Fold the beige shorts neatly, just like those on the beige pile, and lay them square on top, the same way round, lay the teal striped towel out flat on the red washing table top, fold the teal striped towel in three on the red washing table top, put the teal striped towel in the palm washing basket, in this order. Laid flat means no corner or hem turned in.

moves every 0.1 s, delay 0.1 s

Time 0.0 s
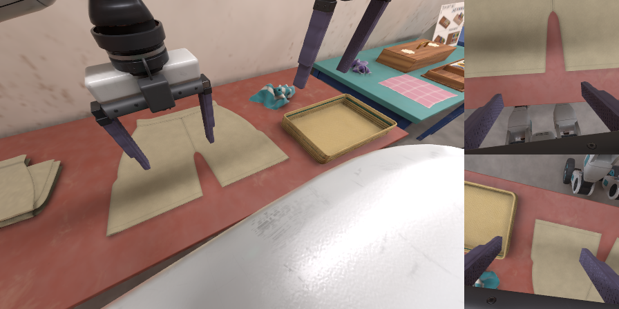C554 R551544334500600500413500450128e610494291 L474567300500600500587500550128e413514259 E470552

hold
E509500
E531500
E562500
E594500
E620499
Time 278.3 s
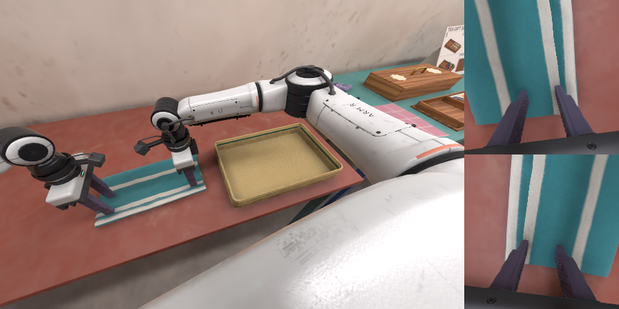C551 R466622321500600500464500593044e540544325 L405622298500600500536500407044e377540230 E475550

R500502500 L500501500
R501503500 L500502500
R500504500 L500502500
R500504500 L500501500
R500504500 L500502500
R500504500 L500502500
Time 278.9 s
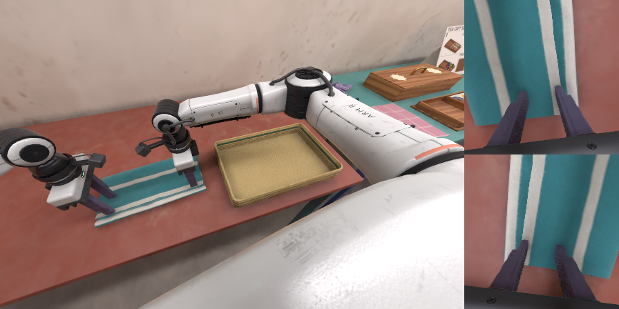C551 R466623321500600500464500593044e540544325 L405623298500600500536500407044e377540230 E475550

R500504500 L500502500
R500504500 L500503500
hold
R500504500
L500502500
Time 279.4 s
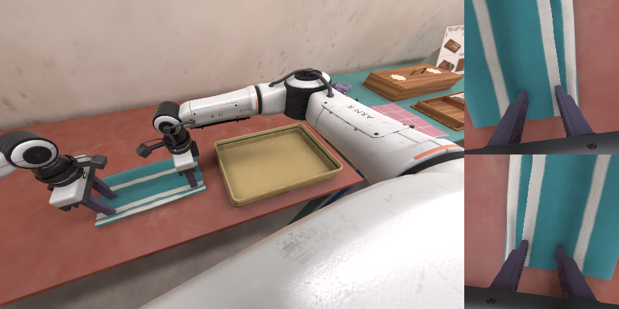C551 R466624321500600500464500593044e540545325 L405624298500600500536500407044e377541230 E475550

L500503500
hold
L500503500
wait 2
R499504502500500500490 L499504503500500500490
R498504506500500500490 L497503507500500500490
R497504507500500500490 L497504507500500500490
R498504504500500500490 L499504504500500500490
hold
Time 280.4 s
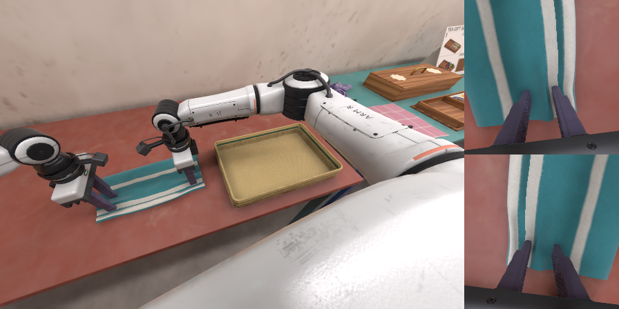C551 R465624323500600500464500593035e539545325 L404624300500600500536500407035e377541232 E475550

hold
hold
R500504501500500500497 L499503500500500500497
hold
hold
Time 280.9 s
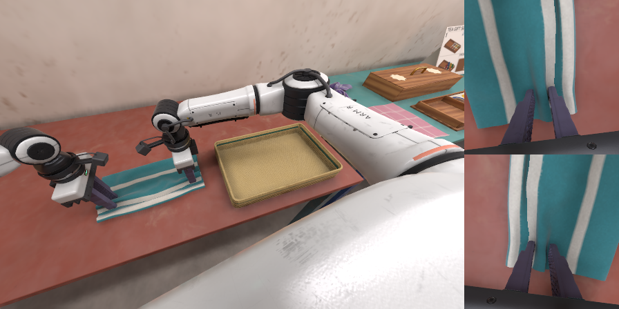C551 R465624323500600500464500593023e539545325 L404624300500600500536500407023e377541232 E475550

hold
R500504503500501500490 L499504502500500500490
R499504506500501500490 L497504505500500500490
R498504507500500500493 L497504506500500500493
R499504504500500500493 L498504504500500500493
R500504502500500500493 L499504501500500500495
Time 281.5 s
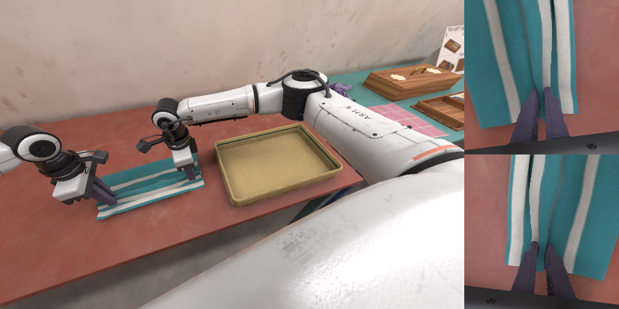C551 R464624325500600500465500594014e538545324 L404624302500600500536500407010e378541233 E475550

L499504500500500500495
R500505501500500500495 L499504500500500500495
R500505501500500500495
R500505501500500500495
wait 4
R500500502 L499499501
R500494503 L499493502
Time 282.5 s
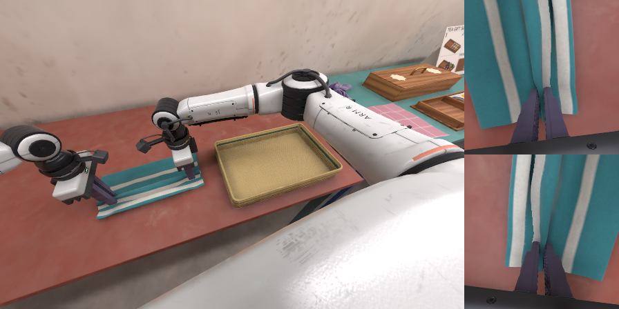C551 R464624325500600500464499593009e538545325 L403624302500600500536500407009e378541233 E475550

R499485504 L498485504500501500500
R498479506499501500500 L498479506
R497478508 L497477508
R495478509 L496478510
R496478510500500499490 L495479510
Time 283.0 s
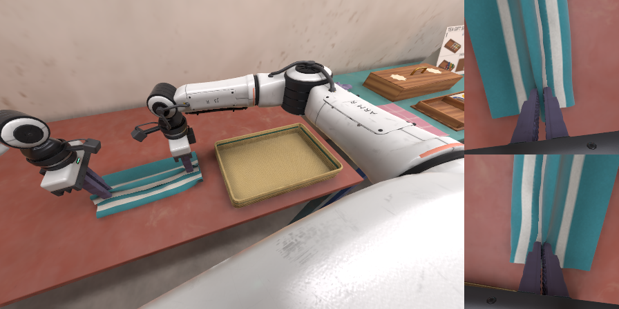C551 R463616328500600499465500594004e538541325 L403615304500600500535500406009e378538234 E475550

R496479510 L496479510
R496479509 L496478510
R496478509 L496478509
R497478508 L497478508
R497477507 L497478507
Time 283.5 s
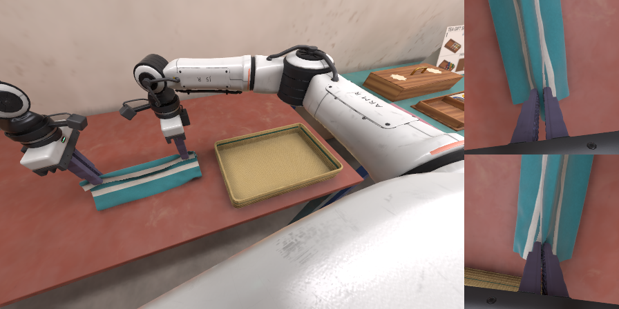C551 R461604333500600499465501594003e535535324 L400603310500600500535500406009e380534237 E475550

R498477505 L498478504
R499477503 L499476503
R500477501 L500476501
R500476500 L500477500e503487501
R500476498 L500476499
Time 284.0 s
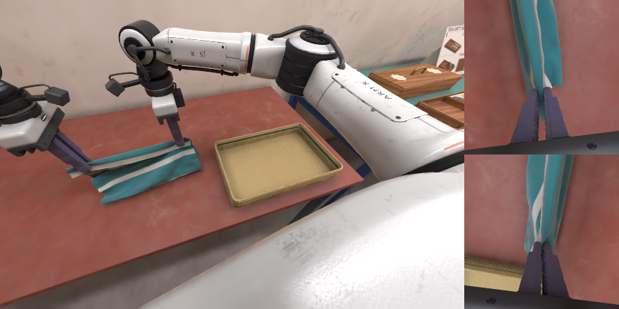C551 R460592335500600499465501594003e534529323 L399591312500600500535500406009e382529239 E475550

R501477498 L501477497
R501481498 L501481498
R501487498 L500487498
R501494499 L500494499
hold
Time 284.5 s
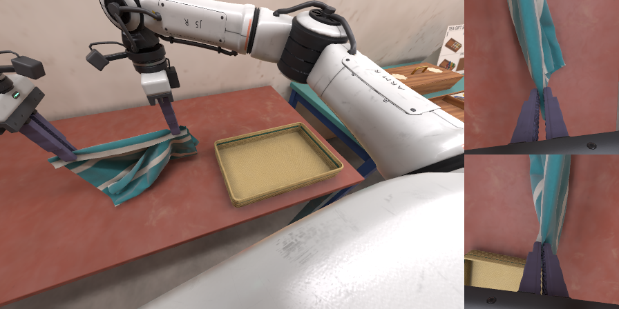C551 R460578334500600500465501594003e533523322 L400578311500600500535500406009e383522239 E475550

hold
hold
R500500500
hold
hold
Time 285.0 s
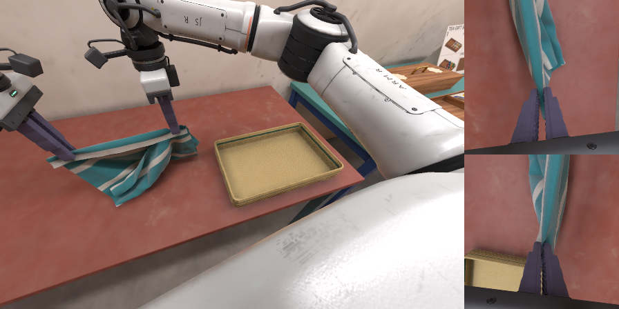C551 R461578334501600499465501594003e533523322 L400578311500600500535500406009e383522239 E475550

hold
hold
hold
R501503497 L502503496
R503507493 L503507493
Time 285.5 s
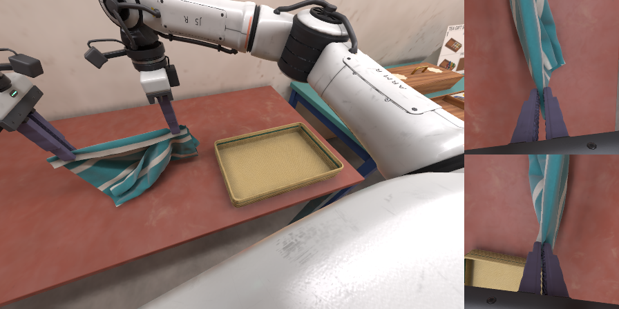C551 R461578334501600499465501594003e533523322 L400578311500600500535500406009e383522239 E475550

R505511489500499501500 L504512489
R506514487 L505515486499500500500
R506516485500500500500 L506516485
R506516485 L506516485
R506516485 L506516485
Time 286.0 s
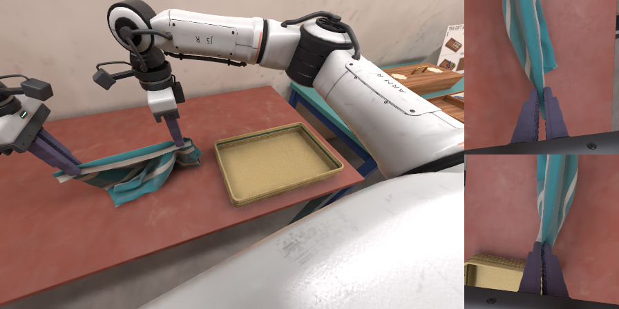C551 R463585327500600500464500593003e538526324 L403585304500600500535500406009e379526234 E475550

R506516486 L506516486e495503490
R506516486 L506516486
R506516486 L506516486
R506516486 L506517485
R506517486 L506517486
